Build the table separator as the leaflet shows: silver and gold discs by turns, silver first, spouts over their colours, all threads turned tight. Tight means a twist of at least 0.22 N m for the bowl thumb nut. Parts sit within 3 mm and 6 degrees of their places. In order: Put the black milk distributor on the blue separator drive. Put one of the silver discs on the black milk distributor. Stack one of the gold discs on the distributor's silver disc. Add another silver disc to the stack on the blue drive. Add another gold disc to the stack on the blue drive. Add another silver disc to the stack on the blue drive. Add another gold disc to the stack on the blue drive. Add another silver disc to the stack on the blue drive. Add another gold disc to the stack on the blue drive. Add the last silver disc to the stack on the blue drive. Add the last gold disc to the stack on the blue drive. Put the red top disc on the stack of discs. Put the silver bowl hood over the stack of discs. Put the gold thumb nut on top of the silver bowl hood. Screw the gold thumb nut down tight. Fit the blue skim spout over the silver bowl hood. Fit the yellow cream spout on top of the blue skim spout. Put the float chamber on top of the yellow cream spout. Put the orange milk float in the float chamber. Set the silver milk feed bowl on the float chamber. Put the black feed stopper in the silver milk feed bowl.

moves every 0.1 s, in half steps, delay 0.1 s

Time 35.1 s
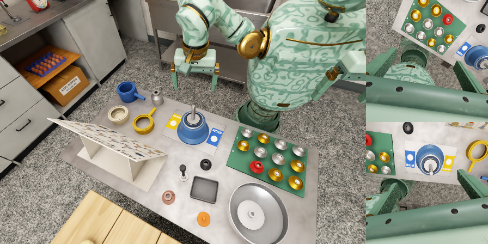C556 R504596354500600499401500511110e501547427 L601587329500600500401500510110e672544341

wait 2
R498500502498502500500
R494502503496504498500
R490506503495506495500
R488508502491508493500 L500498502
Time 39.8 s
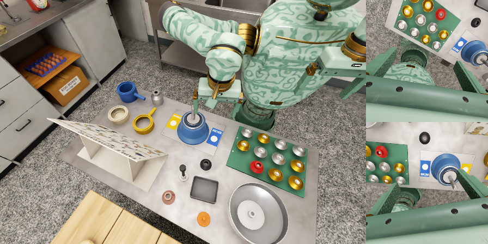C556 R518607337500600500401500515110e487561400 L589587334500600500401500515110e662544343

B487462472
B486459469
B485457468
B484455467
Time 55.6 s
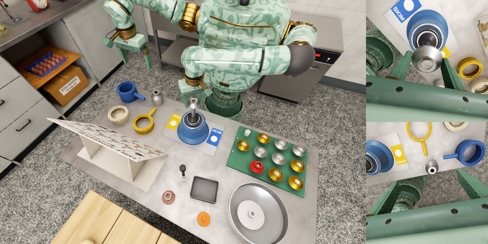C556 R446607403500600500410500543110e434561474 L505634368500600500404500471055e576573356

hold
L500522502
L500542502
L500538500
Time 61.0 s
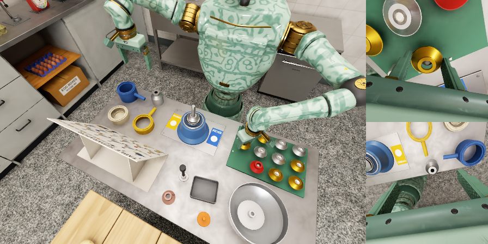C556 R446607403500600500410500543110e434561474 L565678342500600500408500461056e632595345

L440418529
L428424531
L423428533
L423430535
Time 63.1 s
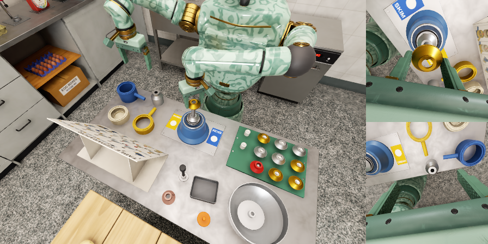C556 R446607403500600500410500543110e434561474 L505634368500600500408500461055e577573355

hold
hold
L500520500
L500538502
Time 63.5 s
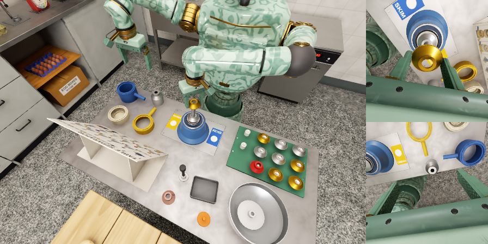C556 R446607403500600500410500543110e434561474 L505634368500600500408500461055e577573355

L500536502
L500526502
L500524502
L500528500
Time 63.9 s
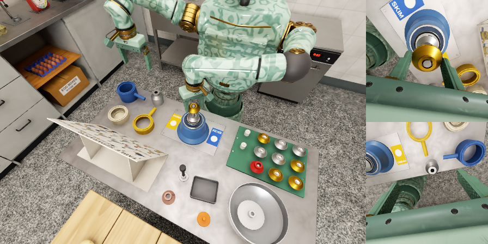C556 R446607403500600500410500543110e434561474 L505642368500600500408500461055e576578355

L502548500
L502564500
L500558502
L500540502
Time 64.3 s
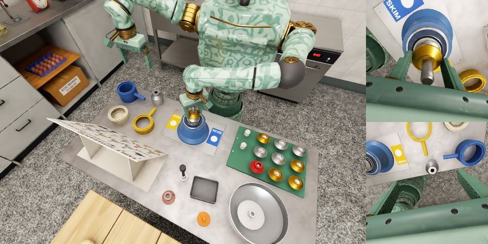C556 R446607403500600500410500543110e434561474 L505653368500600500408500461055e575584354

L502520500
L502506500
hold
hold
L500498502500500500518
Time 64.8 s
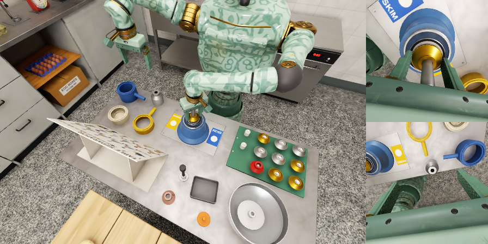C556 R446607403500600500410500543110e434561474 L505657368500600500408500461055e575587354

hold
hold
hold
L500482500
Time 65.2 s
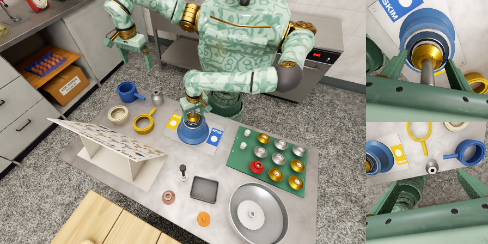C556 R446607403500600500410500543110e434561474 L505657368500600500408500461073e575587354

L502448500
L502418500
L502402500
L513406494500502500500
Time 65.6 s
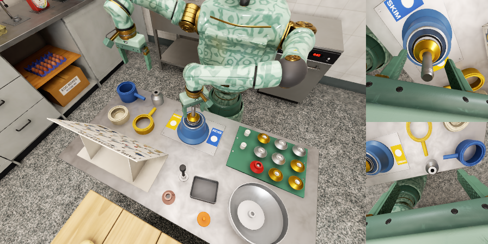C556 R446607403500600500410500543110e434561474 L505650368500600500408500461073e576581354

L538422485
L564452474500502498500
L585486462500504498500e578494470
L594516457500504498500
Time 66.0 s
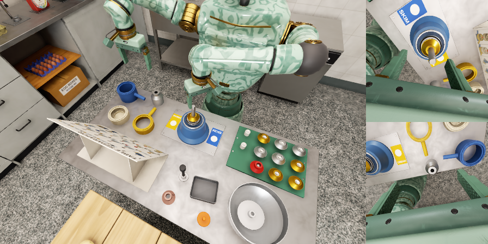C556 R446607403500600500410500543110e434561474 L513631365499600500407499462073e584570353

L596532458500504500500
L594544459500504500500
L590552461500504498500
L585556464500504498500
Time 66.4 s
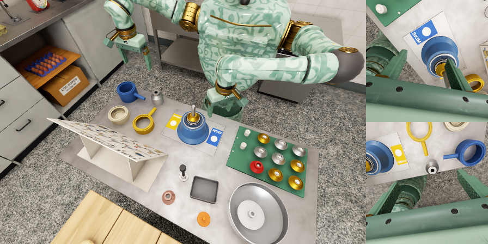C556 R446607403500600500410500543110e434561474 L533636356499600500406499465073e605574346

L585556464500504498500
L585556462500504498500
L585556462500504500500
L585556462500504500500
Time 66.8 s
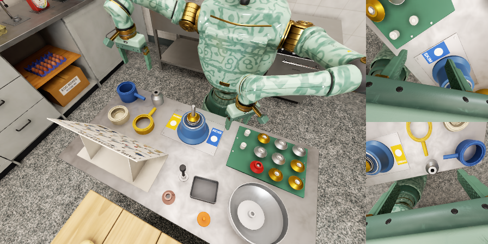C556 R446607403500600500410500543110e434561474 L552649347500600500405500468073e623580345

L585556464
L585556464500502500500
L583554464
L575562467
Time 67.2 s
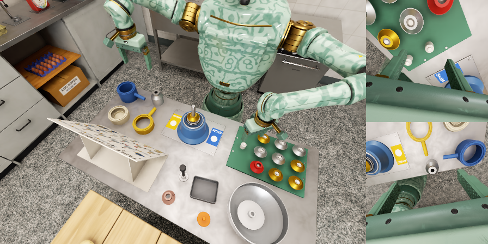C556 R446607403500600500410500543110e434561474 L570661339499600501404499471073e640586347

L558576475498500498500
L534576484
L515564494
L504542500
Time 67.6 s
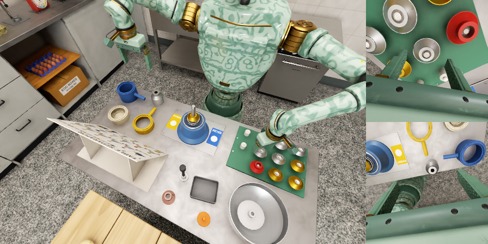C556 R446607403500600500410500543110e434561474 L583677333500600500404500471073e647594350

L500518502
hold
hold
L500500500500500500460
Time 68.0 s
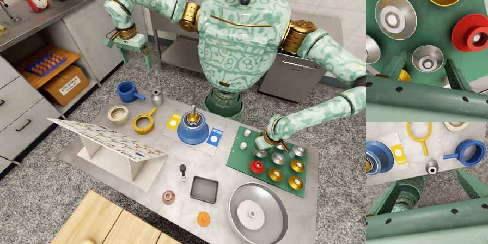C556 R446607403500600500410500543110e434561474 L583683333500600500404500471073e646596350

L500500500500500500460
L500498500500500500460
L500498500500500500490
L500494502500500500490
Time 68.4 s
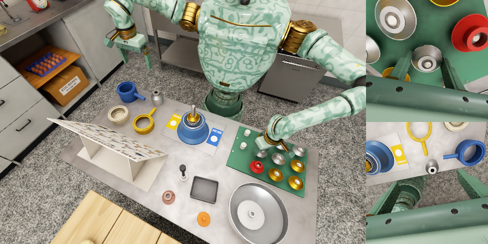C556 R446607403500600500410500543110e434561474 L583683333500600500404500471055e646596350

L500468502500500500490
L498436502
L483418508
L464420518
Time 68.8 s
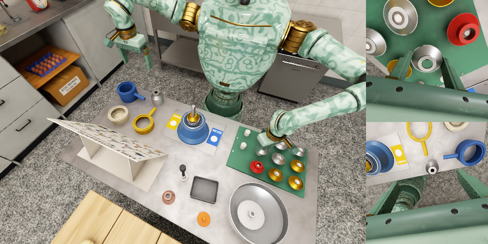C556 R446607403500600500410500543110e434561474 L583673334500600500404500471055e648593350

L440432529
L423444535
L417448538
L417448538
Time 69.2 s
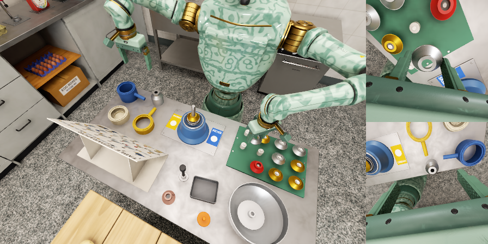C556 R446607403500600500410500543110e434561474 L569659340501600500404501471055e640586348

L419450538
L416450540
L417450538
L415448538
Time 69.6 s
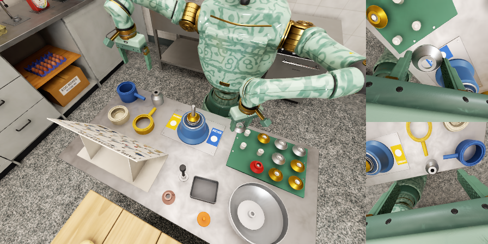C556 R446607403500600500410500543110e434561474 L550648348501600500404501471055e623581344

L417450538
L417450538
L414454540
L414464542
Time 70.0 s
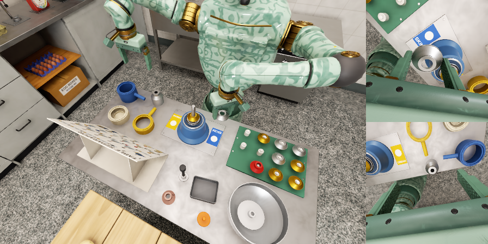C556 R446607403500600500410500543110e434561474 L534638355501600500404501471055e605575346

L408476543
L408488541
L419498536
L436504530
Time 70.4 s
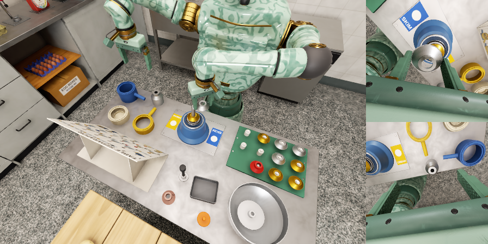C556 R446607403500600500410500543110e434561474 L514633364501600500404501471055e585572352

L466504516
L489502505
hold
hold
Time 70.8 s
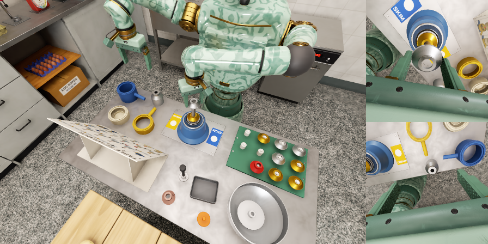C556 R446607403500600500410500543110e434561474 L505634368500600500404500471055e576573356

hold
hold
L500520500
L500538502
L500536502
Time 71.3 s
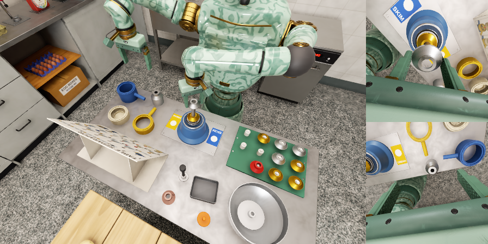C556 R446607403500600500410500543110e434561474 L505635368500600500404500471055e576574355

L500526500
L502522502
L502528502
L500544500
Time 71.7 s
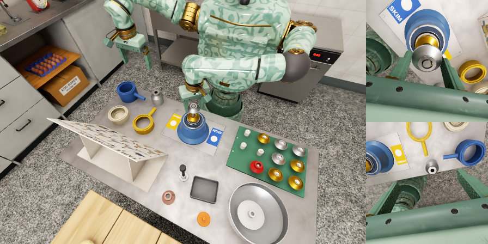C556 R446607403500600500410500543110e434561474 L505642368500600500404500471055e576578355

L500560500
L500554500
L500540502
L502520502
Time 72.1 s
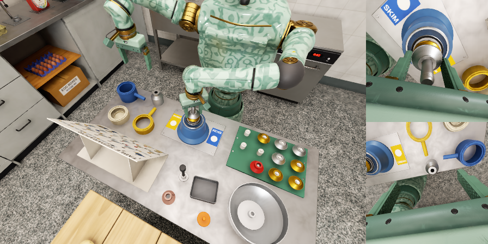C556 R446607403500600500410500543110e434561474 L505653368500600500404500471055e575585354

L502506500
hold
hold
L500498502500500500518
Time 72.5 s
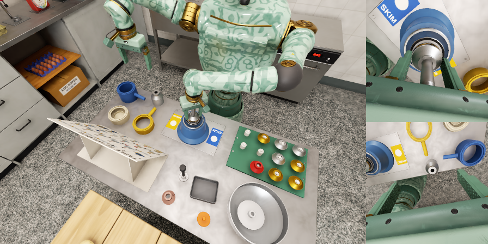C556 R446607403500600500410500543110e434561474 L505656368500600500404500471055e575587354

hold
hold
hold
L502494500
L502464500
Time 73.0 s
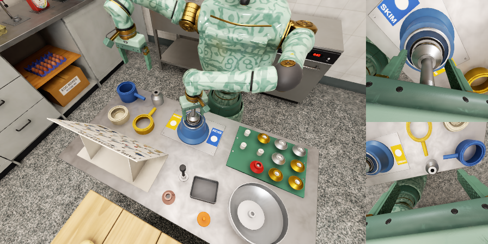C556 R446607403500600500410500543110e434561474 L505656368500600500404500471073e575587354

L500430500
L500408500
L506400501
L535416494
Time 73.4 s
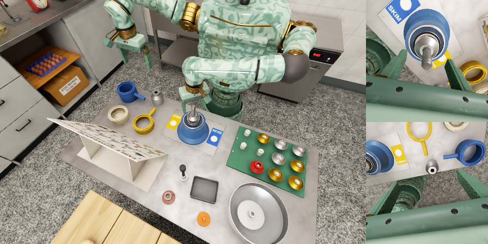C556 R446607403500600500410500543110e434561474 L505640368500600500404500471073e576578355

L566446488500498500500
L591480483500496500500
L601508480500496498500
L603528481502496498500
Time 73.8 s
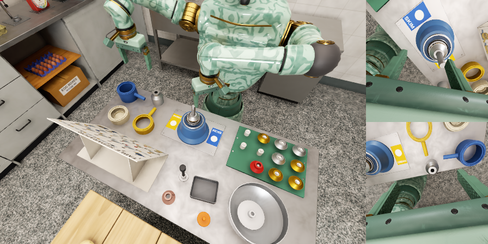C556 R446607403500600500410500543110e434561474 L520631365499600499405499469073e588570351

L601538480502496498500
L601548480500496498500
L597554482500496498500
L595558484500494498500
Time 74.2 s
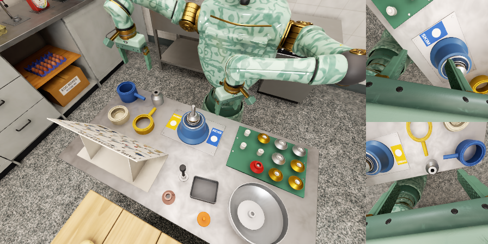C556 R446607403500600500410500543110e434561474 L542640361499600500406499466073e609574346

L595558484
L595556484500496500500
L595554484500496500500
L595554484500496498500
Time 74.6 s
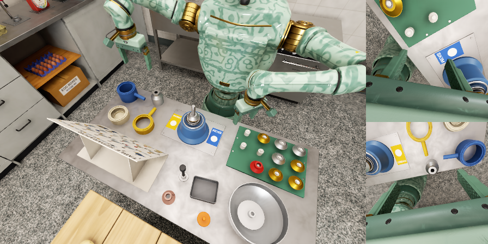C556 R446607403500600500410500543110e434561474 L562652357499600500407499463073e630581346

L593554483500496498500
L593554483
L591556483
L574568487
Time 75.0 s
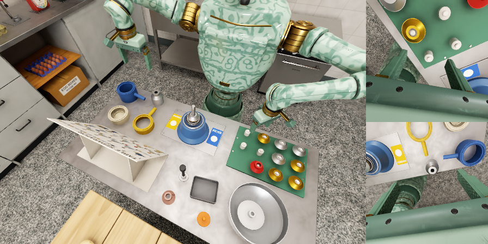C556 R446607403500600500410500543110e434561474 L583664353499600500408500461073e650587352

L552578490
L527572495
L508556497
L500530500
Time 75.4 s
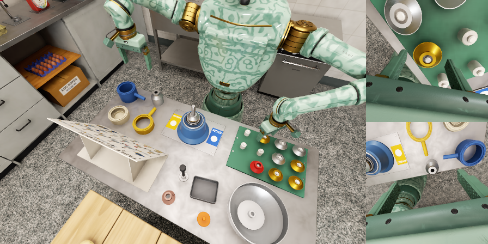C556 R446607403500600500410500543110e434561474 L592679351500600500408500461073e658595356

hold
hold
hold
L500500500500500500460
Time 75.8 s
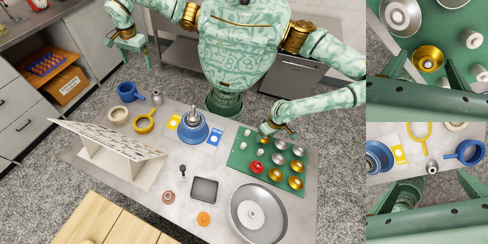C556 R446607403500600500410500543110e434561474 L592683351500600500408500461073e657596356

L500500500500500500460
L500500500500500500460
L500498502500500500490
L500494502500500500490
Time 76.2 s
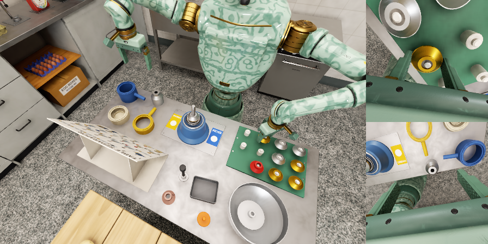C556 R446607403500600500410500543110e434561474 L592683351500600500408500461056e657596356

L500466500500500500490
L496436501
L471426506
L442430511
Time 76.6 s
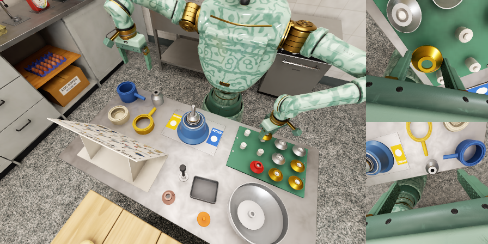C556 R446607403500600500410500543110e434561474 L591673351500600500408500461056e659594357

L424438515
L413444519
L411446519
L411446519
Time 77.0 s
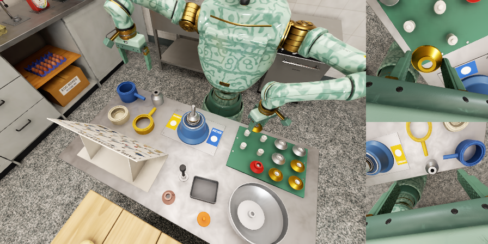C556 R446607403500600500410500543110e434561474 L574660355501600500408501461056e646588350

L409448519
L409448517
L411448517
L411448519
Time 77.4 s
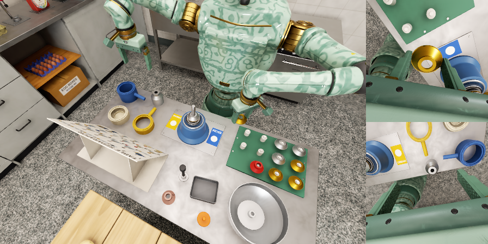C556 R446607403500600500410500543110e434561474 L556650358501600500408501461056e626582345

L411448519
L411450519
L407454519
L405460518
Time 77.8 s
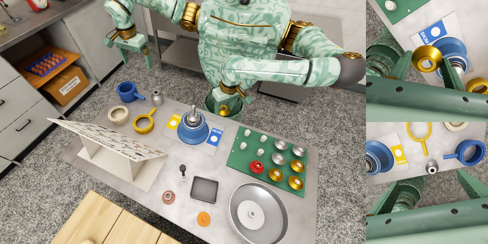C556 R446607403500600500410500543110e434561474 L534638363501600500408501461055e606576345

L403474520
L403486520
L413498517
L430504511
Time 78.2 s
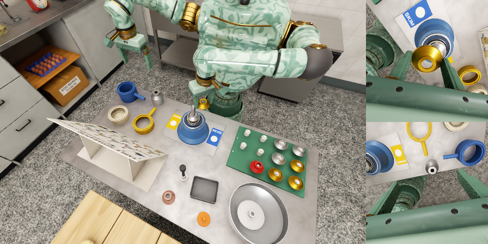C556 R446607403500600500410500543110e434561474 L513633367501600501408501461055e585573351

L461504505
L488502500
hold
hold
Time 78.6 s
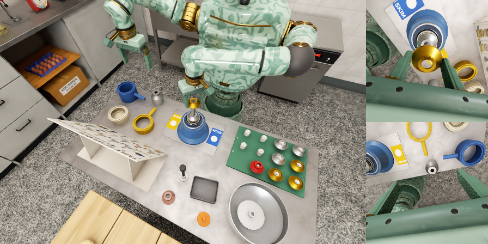C556 R446607403500600500410500543110e434561474 L505633368500600500408500461055e576574356

L502500500
hold
L502510500
L500530500
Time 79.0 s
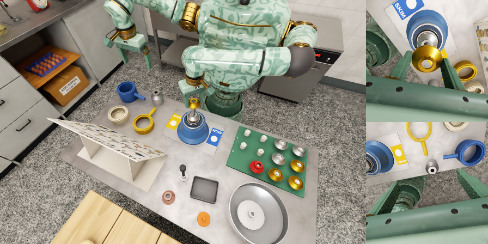C556 R446607403500600500410500543110e434561474 L505634368500600500408500461055e577574355

L500538500
L500532502
L500524502
L502522500
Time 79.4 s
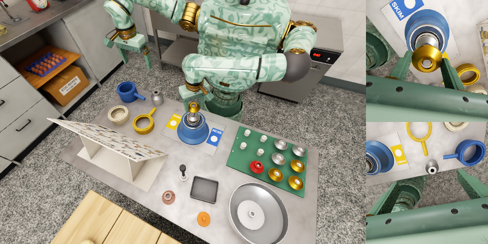C556 R446607403500600500410500543110e434561474 L505641368500600500408500461055e576578355

L502530500
L500550500
L500556502
L500546500
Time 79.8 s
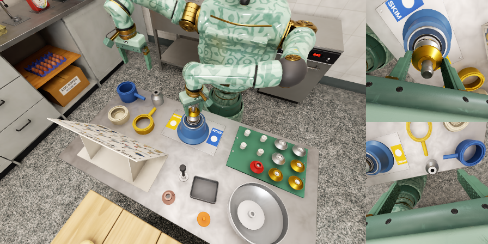C556 R446607403500600500410500543110e434561474 L505650368500600500408500461055e575582354

L502528500
L502512502
hold
hold
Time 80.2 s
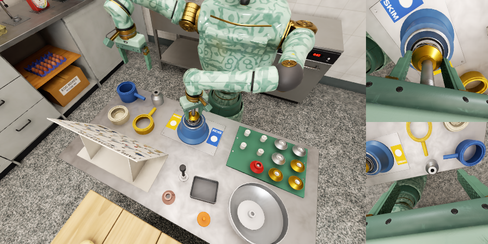C556 R446607403500600500410500543110e434561474 L505655368500600500408500461055e575586354

L500498500500500500518
hold
hold
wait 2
L502478502
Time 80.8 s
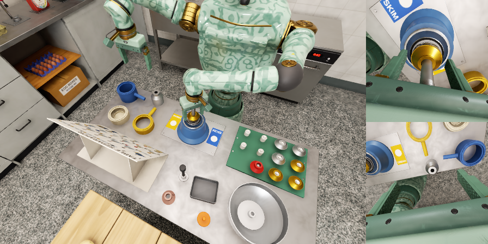C556 R446607403500600500410500543110e434561474 L505655368500600500408500461073e575586354

L502444500
L500414500
L502396500
L523410491
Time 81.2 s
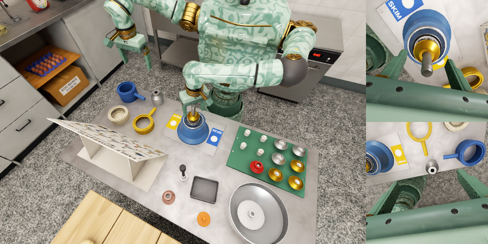C556 R446607403500600500410500543110e434561474 L505645368500600500408500461073e576580354

L555438477
L583472464500502500500
L596500458500504500500
L598520456500504498500
